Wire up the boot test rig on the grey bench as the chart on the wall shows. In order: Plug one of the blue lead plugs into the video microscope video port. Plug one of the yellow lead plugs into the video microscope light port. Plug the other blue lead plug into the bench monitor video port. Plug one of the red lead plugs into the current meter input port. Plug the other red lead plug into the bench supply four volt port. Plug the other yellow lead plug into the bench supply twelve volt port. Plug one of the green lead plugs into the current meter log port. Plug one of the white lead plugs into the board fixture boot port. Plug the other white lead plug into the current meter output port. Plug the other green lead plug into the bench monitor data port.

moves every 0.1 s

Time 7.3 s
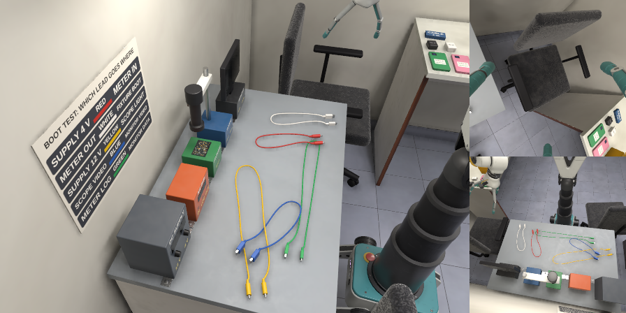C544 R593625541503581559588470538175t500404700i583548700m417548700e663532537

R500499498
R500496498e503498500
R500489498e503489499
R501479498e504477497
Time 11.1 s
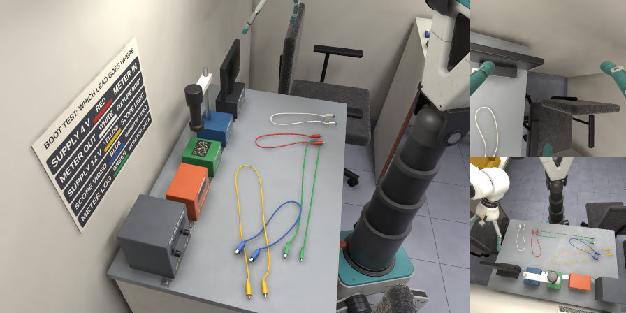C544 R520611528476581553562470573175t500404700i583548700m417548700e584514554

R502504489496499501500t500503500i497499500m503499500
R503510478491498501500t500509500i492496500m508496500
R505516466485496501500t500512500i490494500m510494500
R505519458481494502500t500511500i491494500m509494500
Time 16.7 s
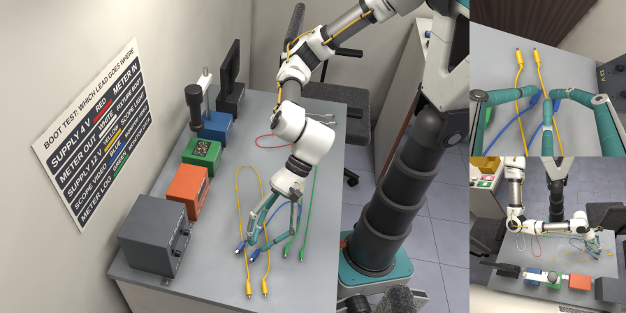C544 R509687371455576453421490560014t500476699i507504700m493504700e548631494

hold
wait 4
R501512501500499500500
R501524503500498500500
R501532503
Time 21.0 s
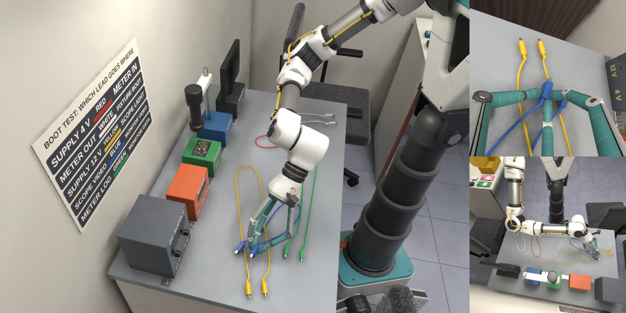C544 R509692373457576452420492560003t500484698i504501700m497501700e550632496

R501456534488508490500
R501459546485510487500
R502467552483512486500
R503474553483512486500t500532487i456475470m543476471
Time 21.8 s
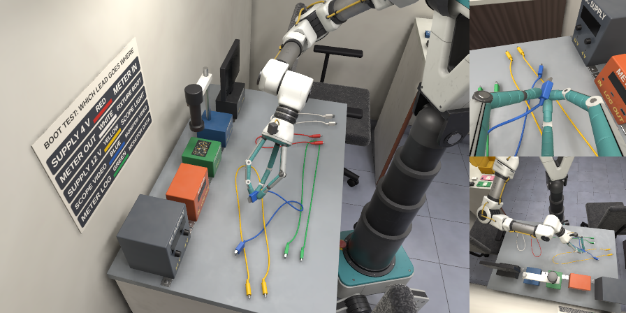C544 R510675402464568437442537573003t500484698i504501700m497501700e562622531

R503494547484514487500
R503496546484514487500
R503497545485515487500
R504498545485516487500
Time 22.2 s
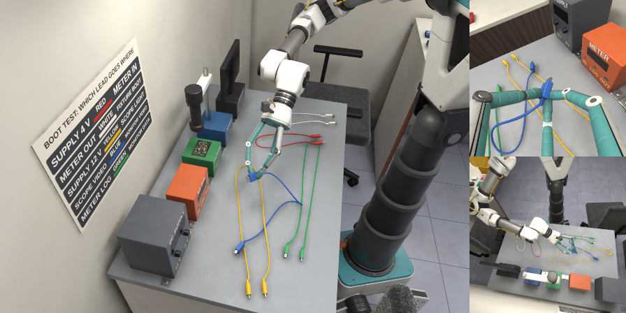C544 R511674417463562431461557572003t500484698i504501700m497501700e572614545

R504498544485516487500
R505499544484517488500
R504500544484517489500
R505501544484517489500
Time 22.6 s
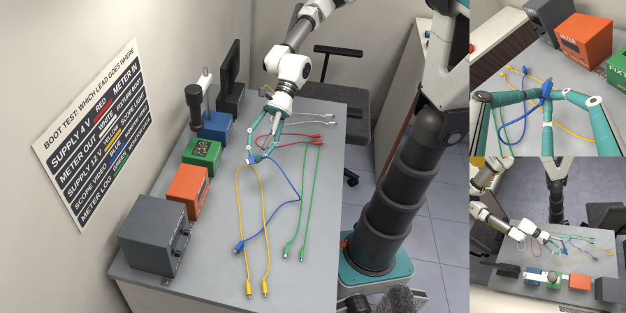C544 R512673431458555428483573566003t500484698i504501700m497501700e581605556

R505502542486516491500e504453521
R504502538488516493500e495453517
R503502534490515495500
R505502532489514495500
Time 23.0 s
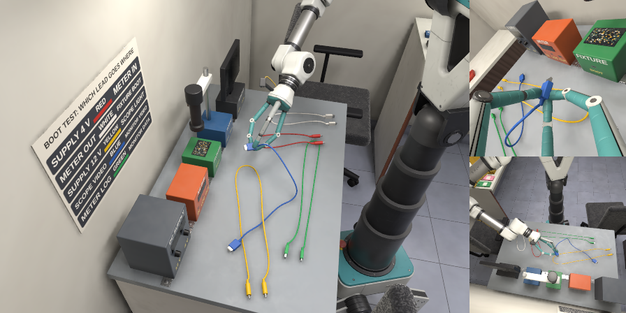C544 R511674444450550429500582557003t500484698i504501700m497501700e582591562

R507503536487515495500
R508506542486517496500
R509511548485518497500
R509515551484519498500
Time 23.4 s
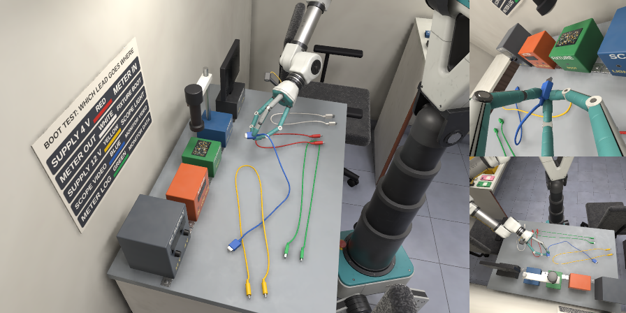C544 R513676459439541432513589543003t500484698i504501700m497501700e585585565

R508521555484519500500
R505528555484519501500
R497535553484518503500
R489538545486516504500t500530488i458477472m541477473
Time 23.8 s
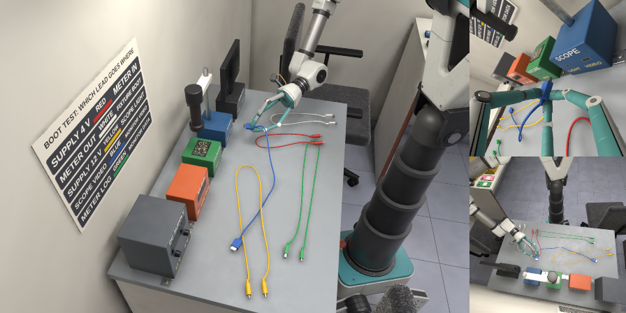C544 R512685477426529439519596522003t500484698i504501700m497501700e588587565

R479534531489513504500t500534485i454474467m545474468
R477525518493509503500t500538483i450472463m549472464
R482513508t500533486i455475469m543475470
Rt500528489i461478474m538478475
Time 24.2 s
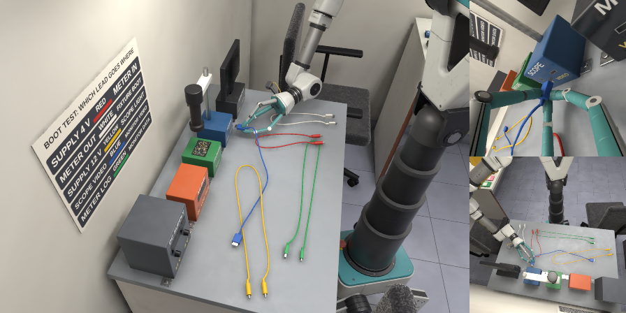C544 R505692483420522444518598513002t500484697i504502700m497502700e586598561

hold
R500499499
Ri461478475
hold
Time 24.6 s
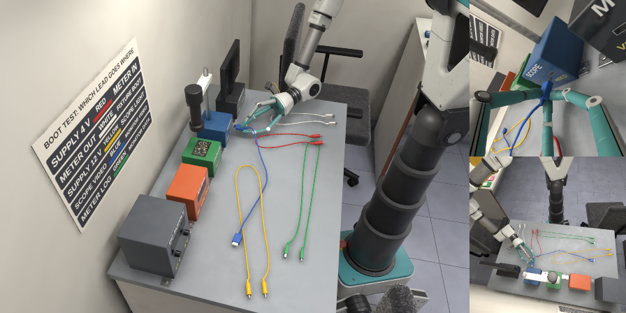C544 R505693484419522445518598513003t500484697i504502700m497502700e586599560

hold
hold
R502498499
hold
hold
R501498499
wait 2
R497500500499499502500
R494501501499498503500
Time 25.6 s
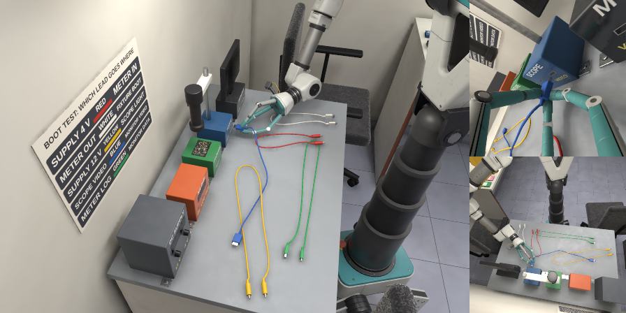C544 R505693483419521445517598513003t500484697i504502700m497502700e586599560

R494502501
hold
hold
hold
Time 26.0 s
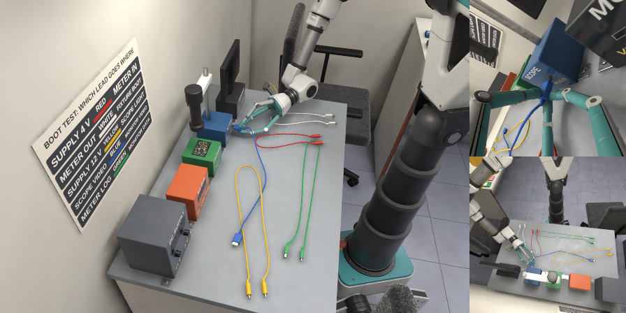C544 R503693484420519443515598512003t500484697i504502700m497502700e585600559

R500498500
R498498501501500499500
R496497501503500499500
R495497501504500499500
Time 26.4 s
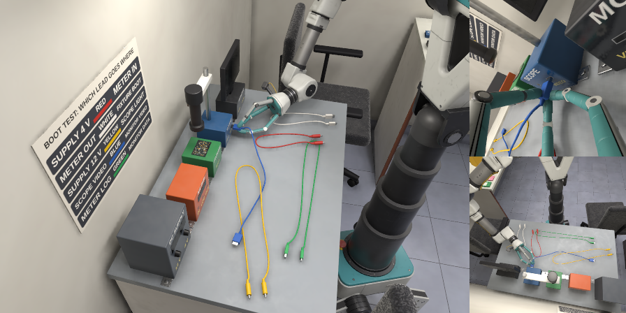C544 R502693484420521443516598514003t500484697i504502700m497502700e585599560

R495497501506500499500
R495497501507500499500t500530488i459476472m541477473
R495497501504501499500t500534485i454474467m545474468
R496498501500501500500t500538483i450471463m549472463
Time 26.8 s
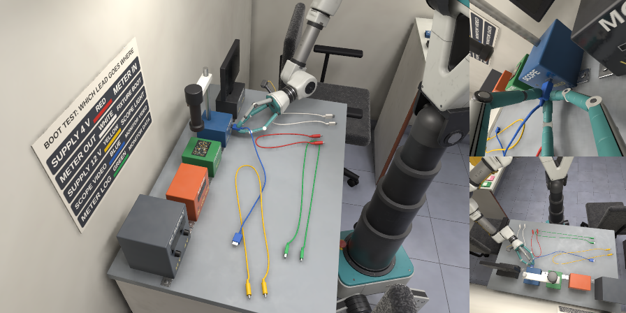C544 R501693484420525445517597519002t500485697i503502700m497502700e585597560

R496498501t500539482i449470461m551471461
R496498501498500501500
hold
hold
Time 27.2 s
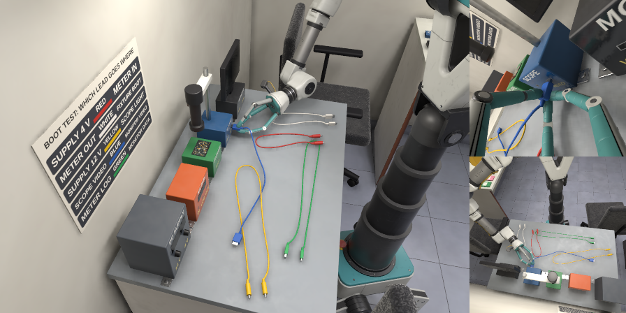C544 R501693484421524444516597517002t500485697i503502700m497502700e585598560

hold
R495498502499501500500
R493498502
R491497502502501500500
